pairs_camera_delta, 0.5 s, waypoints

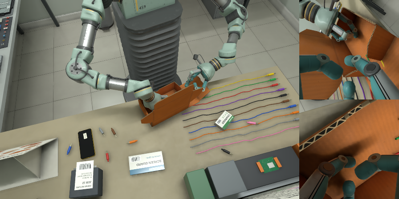R 49 44 1042, 34 38 86, 81 35 -48, 12, tips 0 4 143, 16 9 108, -17 9 108. L 191 -74 990, -79 59 15, -17 -45 88, 10, tips 0 0 146, 17 -10 108, -16 -9 108. Base. Camera 944, -7 -49 -87

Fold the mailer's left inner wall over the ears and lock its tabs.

R: position x=-5 y=+5 z=+15 rotation rx=+0.9 ry=-1.4 rz=+1.0 grip=+18 thumb thumb_x=+0 thumb_y=-36 thumb_z=+14 index index_x=+0 index_y=+0 index_z=+0 middle middle_x=+0 middle_y=+0 middle_z=+0 | L: position x=-22 y=+12 z=-4 rotation rx=+20.1 ry=-17.5 rz=-2.0 grip=+1 thumb thumb_x=+0 thumb_y=+0 thumb_z=+0 index index_x=-1 index_y=+0 index_z=+0 middle middle_x=+0 middle_y=+0 middle_z=+0 | base forward=+0 left=+0 turn_left=+0.0
